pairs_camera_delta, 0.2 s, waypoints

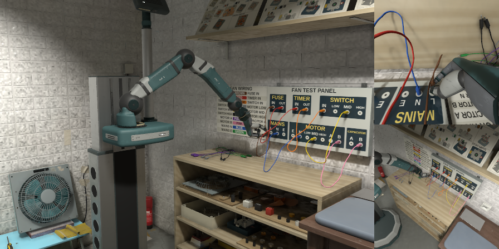R 422 46 1812, 97 23 10, -25 88 41, 1, tips 16 35 124, 16 58 126, 7 45 64. Base. Camera 457, -1 -99 -14

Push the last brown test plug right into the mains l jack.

position x=+1 y=+0 z=+0 rotation rx=-0.5 ry=-0.7 rz=-0.3 grip=-1 thumb thumb_x=+0 thumb_y=+6 thumb_z=-1 index index_x=+1 index_y=-6 index_z=-2 middle middle_x=+0 middle_y=+0 middle_z=+0 | base forward=+0 left=+0 turn_left=+0.0
